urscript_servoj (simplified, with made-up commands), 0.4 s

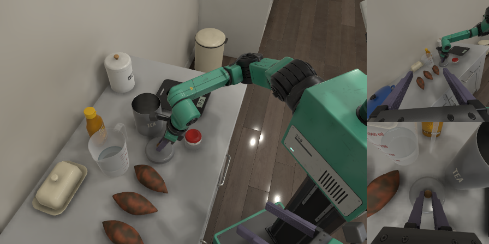R joints -27 54 21 115 -142 78 50, 384 -394 45, 32 -27 -91, -64 -77 0, 19. L joints 12 42 10 133 -80 75 -44, 348 53 371, 31 -89 -33, -93 -22 -29, 80. Torso joints 866. Camera 559 168 920, -27 -56 -79, -90 43 0
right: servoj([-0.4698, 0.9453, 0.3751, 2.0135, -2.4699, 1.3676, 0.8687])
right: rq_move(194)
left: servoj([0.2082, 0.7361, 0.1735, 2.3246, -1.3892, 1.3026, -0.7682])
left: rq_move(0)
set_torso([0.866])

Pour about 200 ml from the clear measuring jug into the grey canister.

right: servoj([-0.4698, 0.9486, 0.3814, 2.0178, -2.4646, 1.3749, 0.8685])
right: rq_move(153)
